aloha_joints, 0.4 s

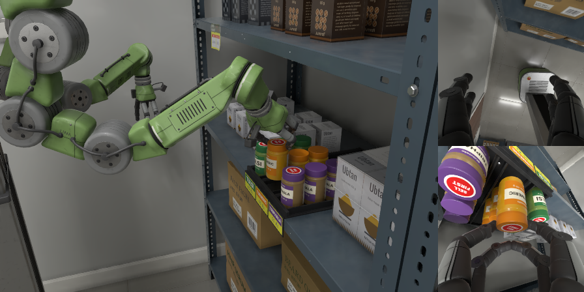R joints 28 -27 79 69 69 -111 -96, 558 -292 149, 63 29 -72, -42 91 0, 44, tips 19 -28 146, 18 32 147, -18 5 139, -18 -5 139. L joints 24 -32 85 58 58 -146 124, 415 347 37, 0 0 -100, 0 -100 0, 126, tips 18 74 147, 18 -74 147, -18 -74 147, -18 74 147. Torso joints 742. Base. Camera 8 -985 496, 44 81 -39, 87 -49 -4
[0.420, -0.551, 1.484, 1.018, 1.021, -2.547, 2.171, 1.00, 0.018, 0.074, 0.147, 0.018, -0.074, 0.147, -0.018, -0.074, 0.147, -0.018, 0.074, 0.147, 0.485, -0.465, 1.385, 1.203, 1.211, -1.934, -1.681, 0.35, 0.019, -0.028, 0.146, 0.018, 0.032, 0.147, -0.018, 0.005, 0.139, -0.018, -0.005, 0.139, 0.742, 0.000, 0.000, 0.000]

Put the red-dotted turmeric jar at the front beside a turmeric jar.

[0.421, -0.553, 1.484, 1.020, 1.021, -2.548, 2.170, 1.00, 0.018, 0.074, 0.147, 0.018, -0.074, 0.147, -0.018, -0.074, 0.147, -0.018, 0.074, 0.147, 0.479, -0.439, 1.337, 1.179, 1.223, -1.911, -1.751, 0.23, 0.018, 0.010, 0.128, 0.019, -0.023, 0.116, -0.018, -0.019, 0.124, -0.018, 0.019, 0.123, 0.742, 0.000, 0.000, 0.000]
